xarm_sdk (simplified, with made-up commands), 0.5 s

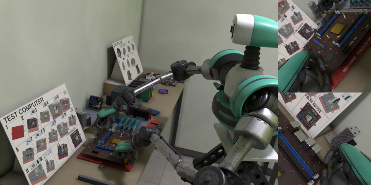R 583 -247 851, 3 1 -100, 100 7 3, 2, tips 14 34 106, 19 60 108, 6 44 65, -10 41 58, -21 40 53. L 453 22 851, 2 -1 -100, -83 56 -2, 3, tips 19 -34 106, 20 -60 108, 6 -44 65, -10 -41 58, -21 -40 53. Base. Camera 435 1057 1565, -1 -94 -35, -99 -3 10
right.set_servo_cartesian([583.3, -247.0, 850.8, 178.5, -0.3, 94.3])
right.set_gripper_position(20)
right.move_thumb(14.2, 34.5, 105.9)
right.move_index(19.3, 59.9, 107.9)
right.move_middle(6.3, 43.6, 65.4)
right.move_ring(-9.5, 40.9, 57.9)
right.move_little(-21.1, 39.6, 52.7)
left.set_servo_cartesian([452.7, 22.0, 850.6, -178.7, -0.1, -124.2])
left.set_gripper_position(23)
left.move_thumb(19.4, -34.2, 105.8)
left.move_index(20.4, -60.0, 107.9)
left.move_middle(6.4, -43.5, 64.9)
left.move_ring(-9.6, -40.8, 57.7)
left.move_little(-21.4, -40.4, 52.5)
base.move(0.0, 0.0, 0.0)

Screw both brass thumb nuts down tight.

right.set_servo_cartesian([583.0, -248.1, 850.4, 178.5, -0.3, 90.8])
right.set_gripper_position(0)
right.move_thumb(20.9, 53.4, 94.9)
right.move_index(22.3, 39.1, 93.6)
right.move_middle(6.3, 45.4, 62.5)
right.move_ring(-10.5, 41.9, 55.9)
right.move_little(-21.6, 41.7, 51.4)
left.set_servo_cartesian([451.9, 21.3, 850.3, -178.6, -0.5, -128.4])
left.set_gripper_position(0)
left.move_thumb(18.8, -46.1, 100.0)
left.move_index(21.0, -46.0, 100.1)
left.move_middle(6.4, -44.5, 62.8)
left.move_ring(-10.2, -42.5, 55.8)
left.move_little(-21.3, -40.9, 51.2)
base.move(-0.1, -0.1, 0.0)
